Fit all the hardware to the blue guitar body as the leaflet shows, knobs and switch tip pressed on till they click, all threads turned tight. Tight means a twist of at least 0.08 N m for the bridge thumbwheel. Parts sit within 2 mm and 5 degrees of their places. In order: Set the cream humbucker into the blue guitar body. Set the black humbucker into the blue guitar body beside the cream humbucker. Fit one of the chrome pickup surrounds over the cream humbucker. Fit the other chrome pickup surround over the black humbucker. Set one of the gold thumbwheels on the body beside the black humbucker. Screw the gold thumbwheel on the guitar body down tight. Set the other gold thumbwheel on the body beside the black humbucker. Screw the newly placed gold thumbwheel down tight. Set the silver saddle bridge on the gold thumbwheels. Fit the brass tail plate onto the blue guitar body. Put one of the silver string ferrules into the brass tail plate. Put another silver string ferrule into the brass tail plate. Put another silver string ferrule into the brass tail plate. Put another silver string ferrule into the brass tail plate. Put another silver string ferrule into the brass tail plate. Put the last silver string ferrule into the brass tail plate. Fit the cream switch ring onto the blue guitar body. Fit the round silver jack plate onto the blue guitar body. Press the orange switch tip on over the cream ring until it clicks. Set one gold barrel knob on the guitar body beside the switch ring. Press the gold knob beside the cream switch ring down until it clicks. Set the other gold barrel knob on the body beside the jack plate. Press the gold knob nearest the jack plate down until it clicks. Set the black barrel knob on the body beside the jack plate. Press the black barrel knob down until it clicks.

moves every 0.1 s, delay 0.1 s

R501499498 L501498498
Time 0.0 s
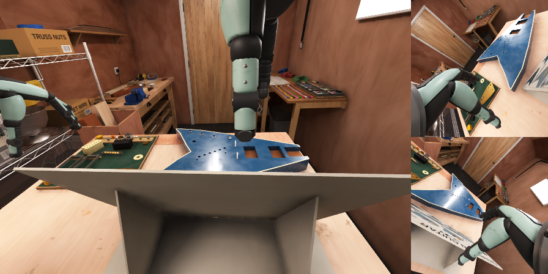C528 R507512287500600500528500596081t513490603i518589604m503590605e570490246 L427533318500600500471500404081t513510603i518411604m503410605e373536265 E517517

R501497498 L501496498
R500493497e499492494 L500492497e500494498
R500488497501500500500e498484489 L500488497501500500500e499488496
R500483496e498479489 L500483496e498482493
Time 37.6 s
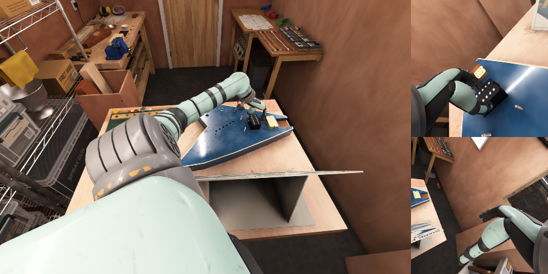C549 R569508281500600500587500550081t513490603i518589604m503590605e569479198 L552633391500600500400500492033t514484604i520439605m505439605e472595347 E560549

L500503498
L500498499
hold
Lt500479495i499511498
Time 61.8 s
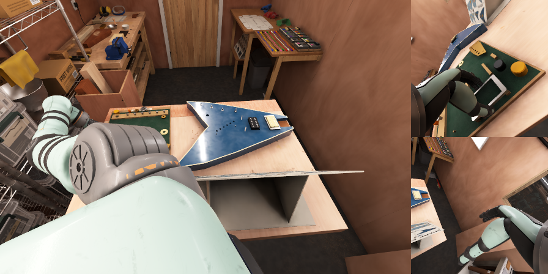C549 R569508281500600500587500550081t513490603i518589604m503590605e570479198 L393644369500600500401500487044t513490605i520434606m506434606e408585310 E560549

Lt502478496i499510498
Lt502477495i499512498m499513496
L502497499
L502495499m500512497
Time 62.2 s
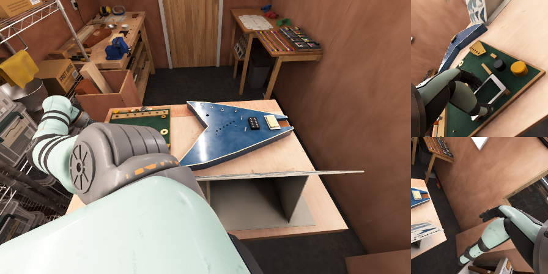C549 R569508281500600500587500550081t513490603i518589604m503590605e570479198 L394644369500600500401500487042t513488604i520434605m505434605e408585310 E560549

L501491499
L501479499
L504468500
L513465501
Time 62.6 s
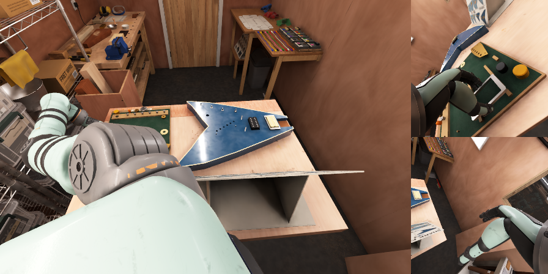C549 R569508281500600500587500550081t513490603i518589604m503590605e570479198 L394638369499600500401499487042t513488604i519434605m505434605e405581307 E560549

L525468502
L539480504
L549491506
L554496507500501499500
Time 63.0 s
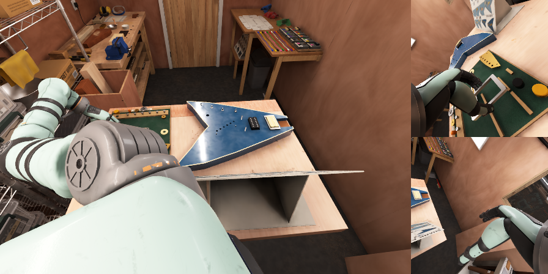C549 R569508281500600500587500550081t513490603i518589604m503590605e570479198 L406628371499600500401499487042t513488604i519434605m505434605e403580302 E560549

L555498508
L555499508
L555498507e509513508
L555498506
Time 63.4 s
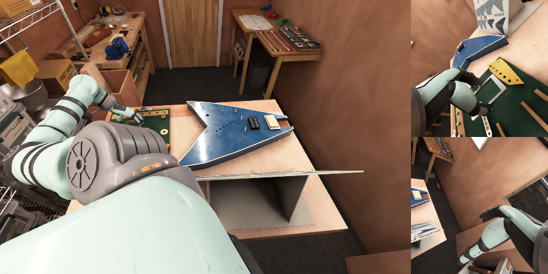C549 R569508281500600500587500550081t513490603i518589604m503590605e570479198 L429627374499600500401499488042t513488604i519434605m505434605e405585303 E560549

L555498506
L555498507500501499500t500477495
L554498508
L554498508e517510522
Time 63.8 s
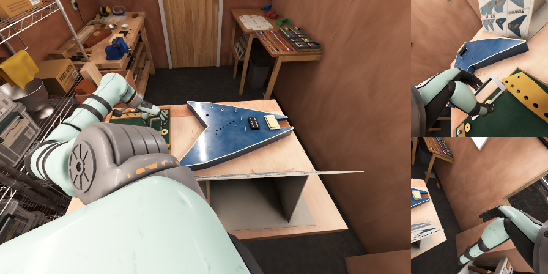C549 R569508281500600500587500550081t513490603i518589604m503590605e570479198 L453627378499600500401499489042t513488604i519434605m505434605e410588310 E560549

L555498507e519511523
L554498507e520508524
L554498506e522507525
L554498506e524506526
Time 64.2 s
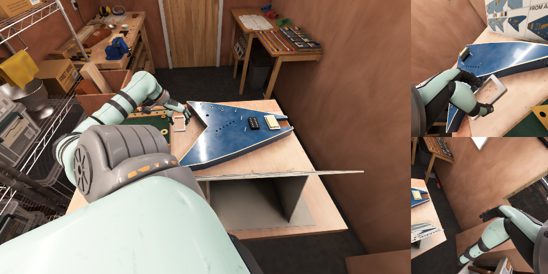C549 R569508281500600500587500550081t513490603i518589604m503590605e570479198 L476627381499600499401499489042t512488604i519434605m505434605e418591320 E560549

L554499507e527507527
L554499507501501500500e530507526
L554499507e533506526
L553499507e535505524
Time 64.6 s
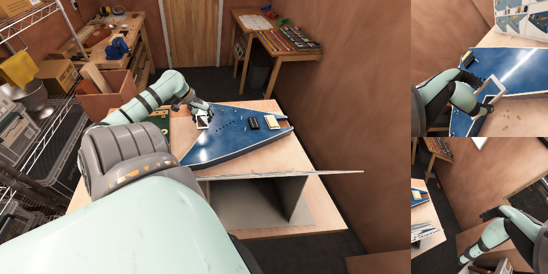C549 R569508281500600500587500550081t513490603i518589604m503590605e570479198 L500627384499600500401499490042t512488604i519434605m505434605e431594332 E560549

L553499506500500499500e538505522
L554499506e541505521
L553499506e544505518
L552499506501501499500
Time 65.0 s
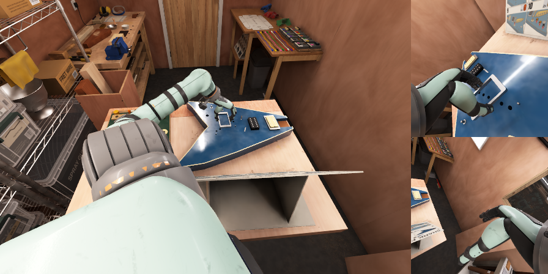C549 R569508281500600500587500550081t513490603i518589604m503590605e570479198 L523628387499600499400499490042t512488604i519434605m505434605e449596341 E560549

L551498506
L545500506
L539501504
L530504503
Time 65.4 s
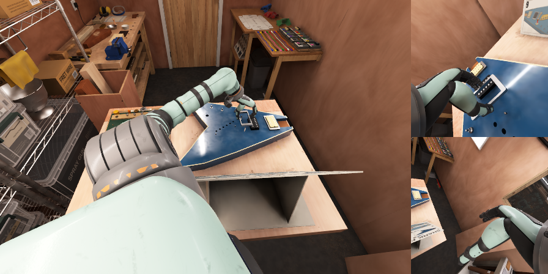C549 R569509281500600500587500550081t513490603i518589604m503590605e569479198 L544629390500600499400500491042t512488604i519434605m505434605e466596346 E560549

L521507502
L511509500
L504508499
L500504499
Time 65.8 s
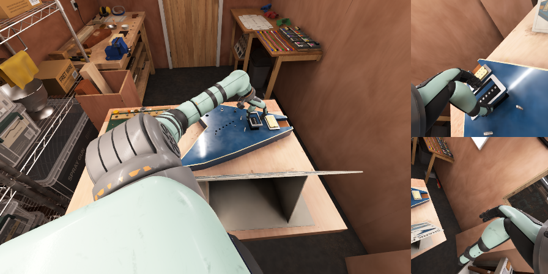C549 R569508281500600500587500550081t513490603i518589604m503590605e569479198 L552633391500600500400500491042t512488604i519434605m505434605e473597346 E560549

Lt502477495
hold
hold
hold
hold
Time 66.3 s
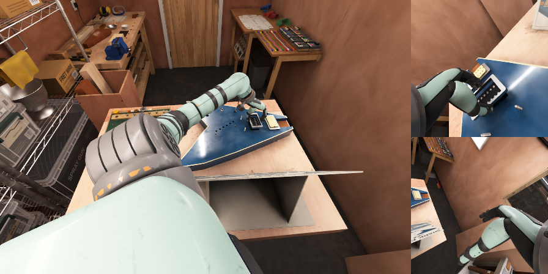C549 R569508281500600500587500550081t513490603i518589604m503590605e569479198 L552634391500600500400500491042t512488604i519434605m505434605e473597346 E560549

L498498498
hold
L499498498
hold
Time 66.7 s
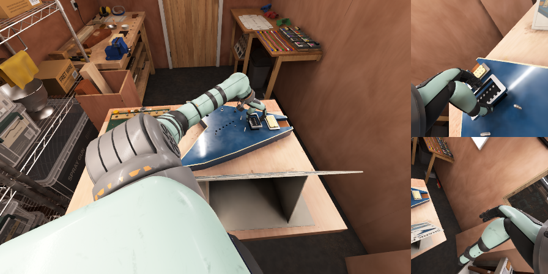C549 R569508281500600500587500550081t513490603i518589604m503590605e569479198 L552634391500600500400500491042t512488604i519434605m505434605e472597346 E560549

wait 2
L500500498500501500500
hold
L499500498
L499500498
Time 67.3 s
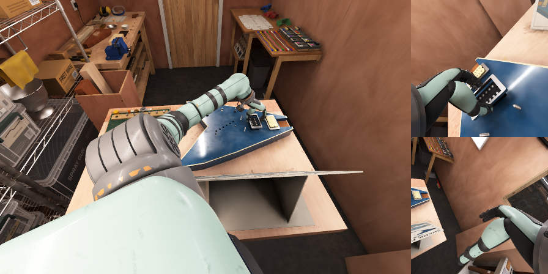C549 R569508281500600500587500550081t513490603i518589604m503590605e569479198 L551634391500600500400500492042t512488604i519434605m505434605e472597345 E560549

L500500498
L500500498
L500500499
L499501499
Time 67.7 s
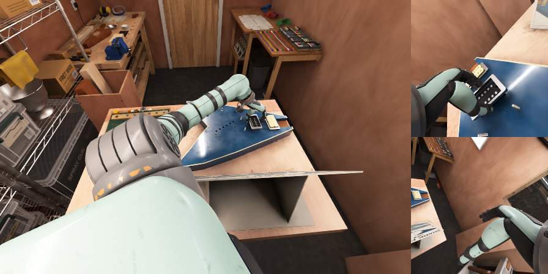C549 R569508281500600500587500550081t513490603i518589604m503590605e569479198 L552635391500600500400500492042t513488604i519434605m505434605e473598345 E560549

L499502498
L500498499
L499498499
hold
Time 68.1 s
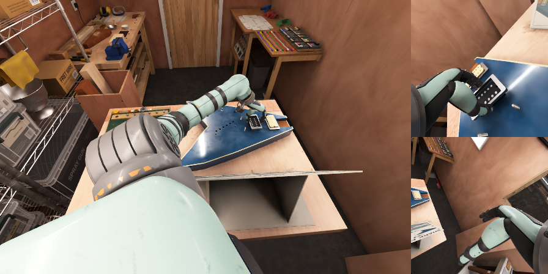C549 R569508281500600500587500550081t513490603i518589604m503590605e569479198 L552635391500600500400500492042t513488604i519434605m505434605e473598345 E560549

hold
hold
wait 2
L500497498
L500496498
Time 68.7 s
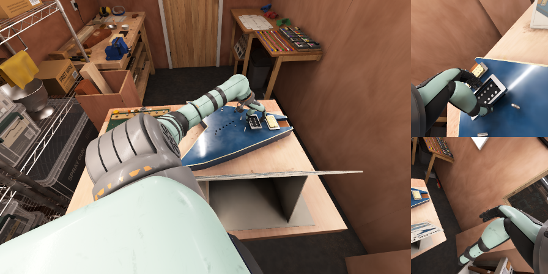C549 R569508281500600500587500550081t513490603i518589604m503590605e569479198 L552635391500600500400500492042t513488604i519434605m505434605e473598345 E560549

L500495499
hold
L499498499500501500500
L499499499
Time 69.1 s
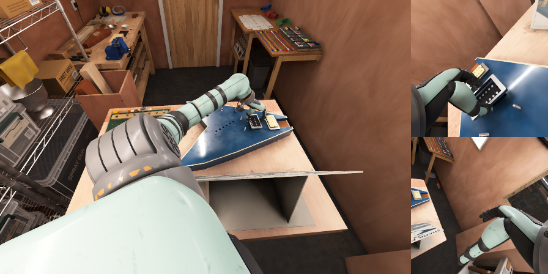C549 R569508281500600500587500550081t513490603i518589604m503590605e569479198 L551635391500600500400500492042t513488604i519434605m505434605e473597345 E560549

L500500498
L500500498
L500500498
L500500499
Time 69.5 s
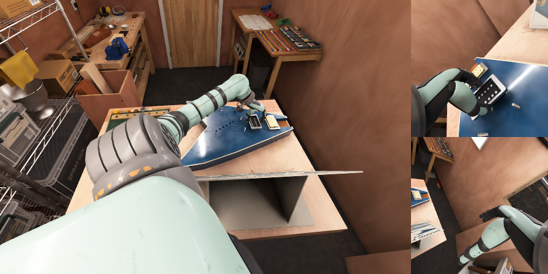C549 R569508281500600500587500550081t513490603i518589604m503590605e569479198 L552635391500600500400500493042t513488604i519434605m505434605e473598345 E560549

L499501499
L499501498
L499501498
L500502499
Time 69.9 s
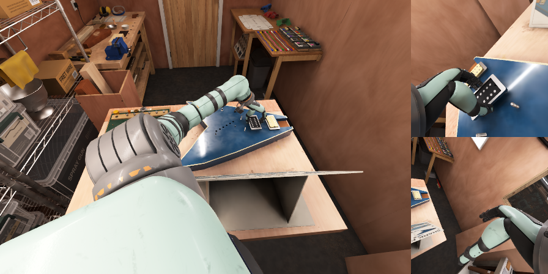C549 R569508281500600500587500550081t513490603i518589604m503590605e569479198 L552637391500600500400500493042t513488604i519434605m505434605e473598345 E560549

L500502499
L499501498
L499500498
hold
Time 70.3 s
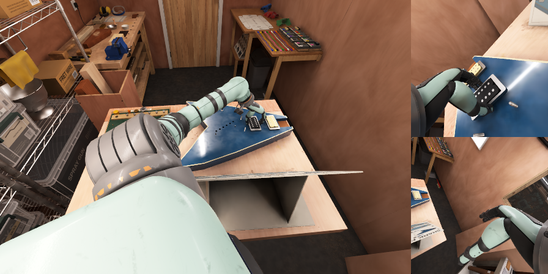C549 R569508281500600500587500550081t513490603i518589604m503590605e569479198 L552638391500600500400500493042t513488604i519434605m505434605e473598345 E560549

hold
Lt502484497i500508499m500509498
Lt501495500i500502500m500503500
Lt500501500i500499500m500499500
Li500498500m500498500
Lt500501500i500498500m500497500
Lt500501500i500497500m500497500
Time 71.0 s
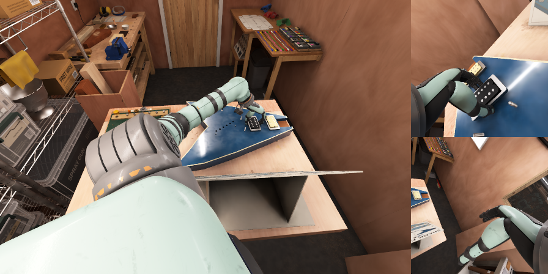C549 R569508281500600500587500550081t513490603i518589604m503590605e569479198 L552638391500600500400500493046t513491605i520432605m505433605e473598345 E560549

Lt500505500i500494500m500494500
Lt500504500i500494500m500493500
L500499499t500502500i500495500
Li500498500m500495500
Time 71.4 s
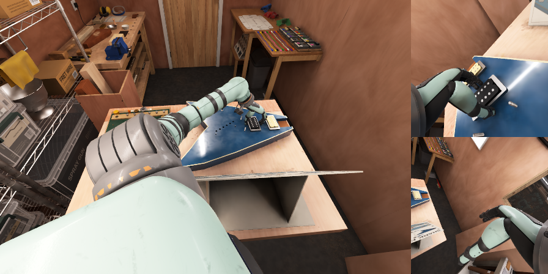C549 R569508281500600500587500550081t513490603i518589604m503590605e569479198 L552638391500600500400500493055t513495605i520426605m505428605e473598345 E560549

L500498499t500499500i501500500
L500495498i500501500
L500491498i500502500m501499501
L499487499m500502501
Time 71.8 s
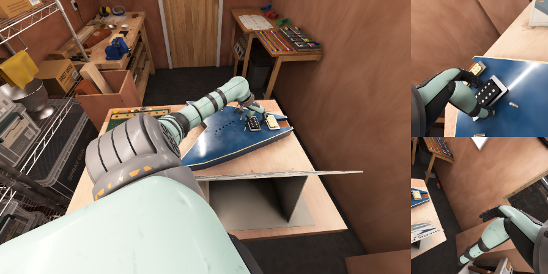C549 R569508281500600500587500550081t513490603i518589604m503590605e569479198 L552637391500600500400500493056t513494605i520427605m505424605e473598345 E560549

L499484499m500503500
L500482498m500503500
L500482498
L499488499m500501500
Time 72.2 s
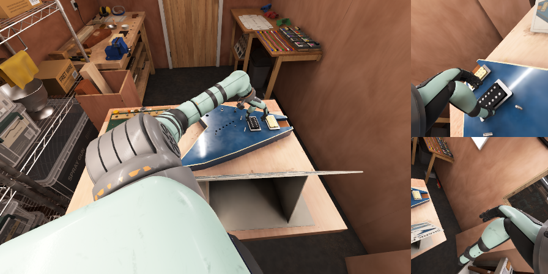C549 R569508281500600500587500550081t513490603i518589604m503590605e569479198 L552630391500600500400500493054t513494605i520428605m505427605e472595347 E560549

hold
hold
L497498499
L481496502500499500500t500494500i500506500m500506500
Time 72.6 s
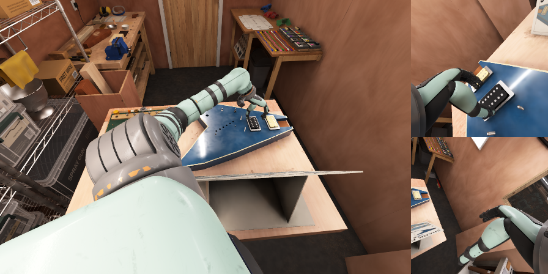C549 R569508281500600500587500550081t513490603i518589604m503590605e569479198 L551629391500600500400500493054t513494605i520428605m505428605e471595347 E560549

L464494507500498500500t500489500i500511500m500512500
L453494510500497500500t500489500i500511500m500512500
L449495510t500495499i500502499m500502499
L448496510500498500500t501481496i499509498m500508497e467497493
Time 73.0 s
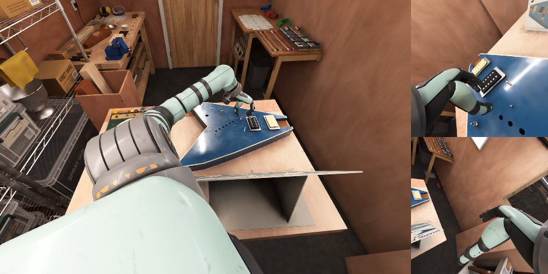C549 R569508281500600500587500550081t513490603i518589604m503590605e569479198 L532628396500600500401500489033t513483605i520438605m505439605e457593346 E560549

L450497510500497501500t500498500i500503500m500502500
L450497511500497501500t501491498i500506499m500506499
L450498510500498501500t502479492i499513497m499512496
L450498510500498500500t499504501i500499501m500499501
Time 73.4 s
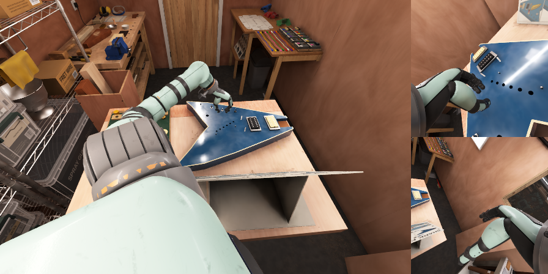C549 R569509281500600500587500550081t513490603i518589604m503590605e570479198 L510627401500600500401500486013t514471602i520446604m505445603e444591342 E560549

L449498510500497500500
L448498511500497501500i501492502
L449498511500497501500
L450498510
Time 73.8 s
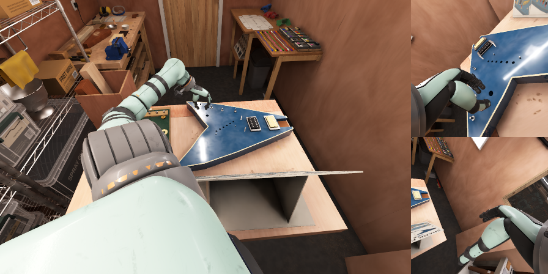C549 R569508281500600500587500550081t513490603i518589604m503590605e570479198 L488627406500600499402500481026t512479604i520441605m505441605e434588339 E560549

L450499510501498501500
L450500510500497501500
L450500510500497500500
L451500510500497501500
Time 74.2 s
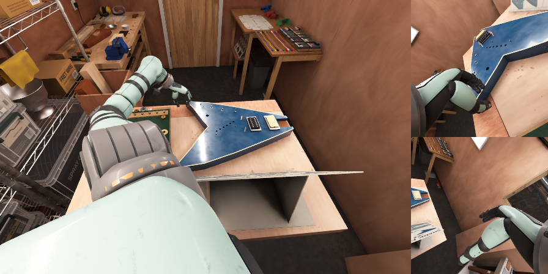C549 R569508281500600500587500550081t513490603i518589604m503590605e570479198 L466627411501600499403500478027t512480604i520441605m505441605e430585337 E560549

L453500510500498501500
L459504508500498501500
L466508507501498501500
L478513504
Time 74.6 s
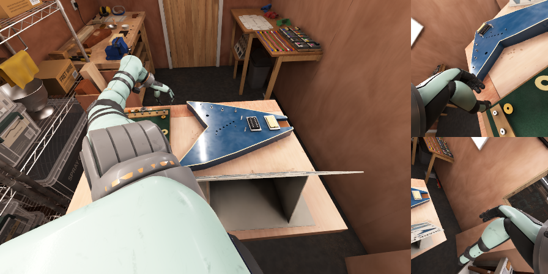C549 R569508281500600500587500550081t513490603i518589604m503590605e570479198 L447630415501600500403500475027t512480604i520441605m505441605e431581340 E560549

L489517502
L496515500
L500510499
L501505498
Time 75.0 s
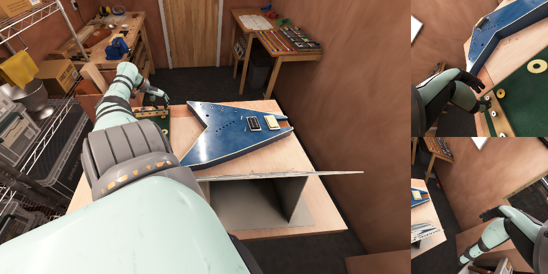C549 R569508281500600500587500550081t513490603i518589604m503590605e570479198 L444637416500600500403500474027t512480604i520441605m505441605e435581343 E560549

hold
hold
hold
L502498493500503500500
L503498489500506500500
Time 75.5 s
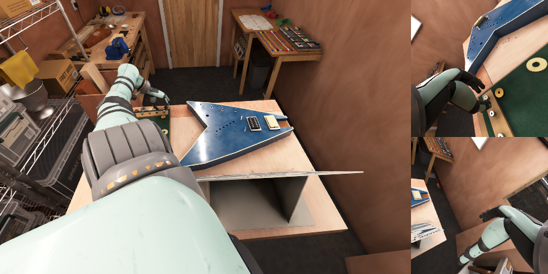C549 R569508281500600500587500550081t513490603i518589604m503590605e570479198 L444637416500600500403500475027t512480604i520441605m505441605e434582342 E560549

L502503488500506500500
L503509489500505500500
L502511492500504500500
L502511494499503500500
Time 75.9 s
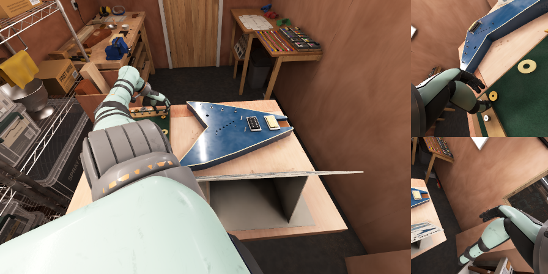C549 R569508281500600500587500550081t513490603i518589604m503590605e570479198 L445640412499600500401499483027t512480604i520441605m505441605e434585340 E560549

L502510496
L501508497
L500505498
L500503498
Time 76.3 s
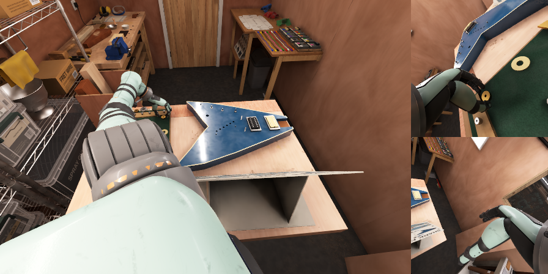C549 R569508281500600500587500550081t513490603i518589604m503590605e570479198 L445645410500600499401499485027t512480604i520441605m505441605e436586341 E560549

hold
hold
Lt501497500i500503500m500503500
Lt501495500i500505500m500505500
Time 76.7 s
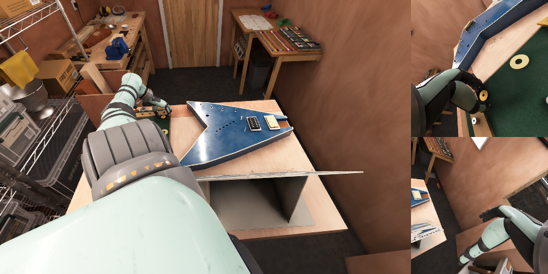C549 R569508281500600500587500550081t513490603i518589604m503590605e570479198 L445646411500600499401499485026t512480604i520441605m505441605e436586341 E560549

Lt500495500i500505500m500505500
Lt500495500i500506500m500505500
Lt500496500i500506500m500505500
Lt500501500i500501500m500506500
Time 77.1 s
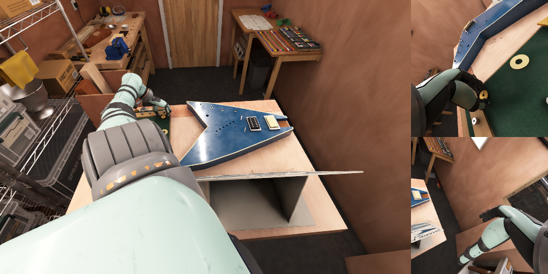C549 R569508281500600500587500550081t513490603i518589604m503590605e570479198 L445646411500600499401499485017t512476605i520447606m505446606e436586341 E560549

Lt500497499i499503499m500501499
Lt501491497i499504498m500503498
Lt502485496i499506498m500504497
Lt501489497m500504498
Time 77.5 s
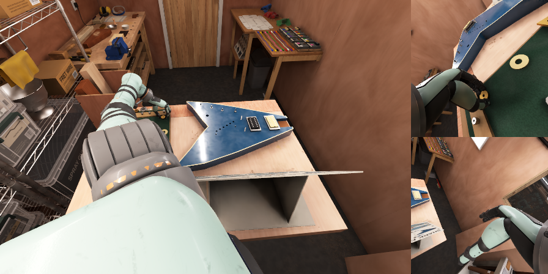C549 R569508281500600500587500550081t513490603i518589604m503590605e570479198 L445646411500600499401499485015t513475604i520447605m506448605e436586341 E560549

hold
hold
hold
L500496499
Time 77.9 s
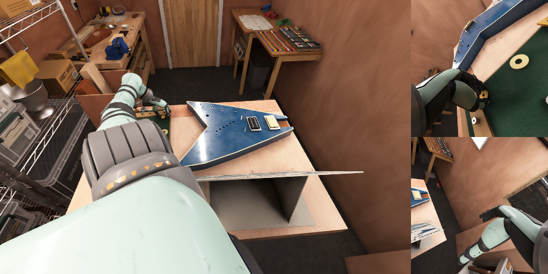C549 R569508281500600500587500550081t513490603i518589604m503590605e570479198 L445646411499600499401499485015t512475604i520447605m506448605e436586341 E560549

L500494499
L500490498
L500484498
L501474498
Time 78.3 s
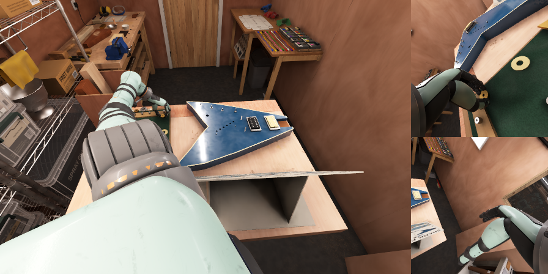C549 R569508281500600500587500550081t513490603i518589604m503590605e570479198 L445642411499600499401499485015t512475604i520447605m506448605e434585340 E560549

L502467498501499500500
L508467496500493500500
L515471494500487499500t502488497i499507498
L519481492500484499500t502487496m499505498
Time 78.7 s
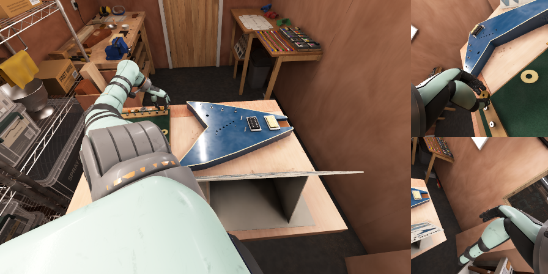C549 R569508281500600500587500550081t513490603i518589604m503590605e570479198 L449629410499600500403499475015t512475604i520447605m506448605e425583334 E560549

L520490492500482499500t502486496i499508498
L521496492500481499500e490510483
L521497493500482500500e494510486
L521498493500482500500i498508497e494507488
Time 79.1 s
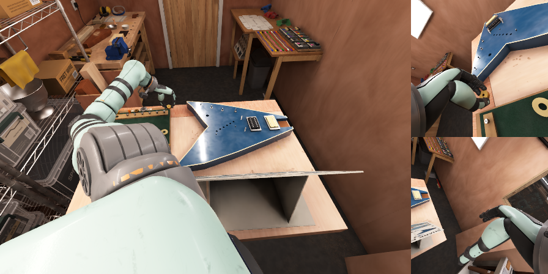C549 R569508281500600500587500550081t513490603i518589604m503590605e570479198 L458627407499600499414499450014t513474604i521447606m505448605e420587327 E560549

L521498493500481499500
L520498492500482499500
L520497492500482500500
L521498492500481500500
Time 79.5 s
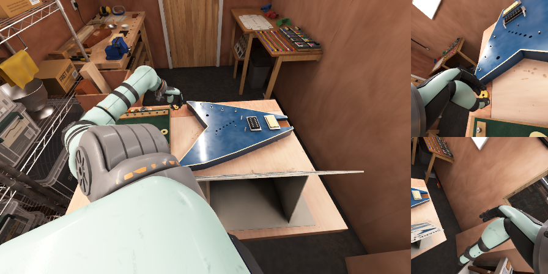C549 R569508281500600500587500550081t513490603i518589604m503590605e570479198 L467627404499600499431499427014t513474604i521447605m505448605e418587324 E560549

L522498493500481500500
L522497493500482499500e506507501
L522497492500482499500
L524498492500482500500
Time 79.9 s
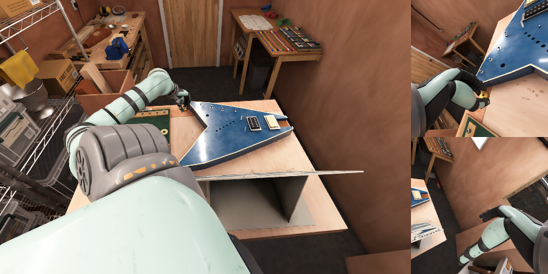C549 R569508281500600500587500550081t513490603i518589604m503590605e570479198 L476626401500600499454499411014t513474604i521447605m505448605e419590324 E560549

L525498492500482500500
L526498491500481500500
L527499490500481500500
L530499490500481500500
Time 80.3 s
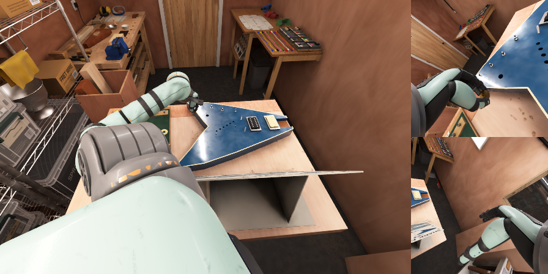C549 R569508281500600500587500550081t513490603i518589604m503590605e570479198 L488627398500600500481500402014t513474604i521447605m505448605e426593328 E560549

L532498489500481500500e532516513
L535498488500482500500e538519512
L539498487500482500500
L544499485500482500500
